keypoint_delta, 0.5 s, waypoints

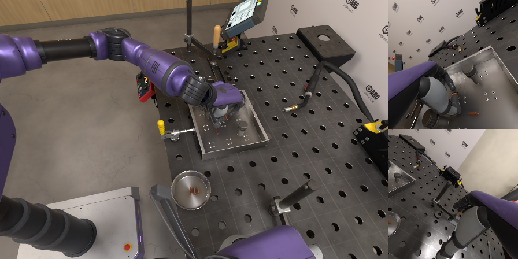R 132 536 18, 0 100 0, 97 0 23, 168, tips 26 -19 216, 37 182 218, 7 183 219, -22 184 213, -49 181 180. L 168 814 611, 8 99 10, -80 12 -58, 4, tips 29 -61 195, 34 -105 198, 8 -76 130, -17 -71 115, -38 -68 104. Camera 826, 2 83 55, 100 -2 0

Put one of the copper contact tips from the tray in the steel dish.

R500500500t500500500 L500501500503499503496501498t500496500i500504500m500500500r500500500l500500500
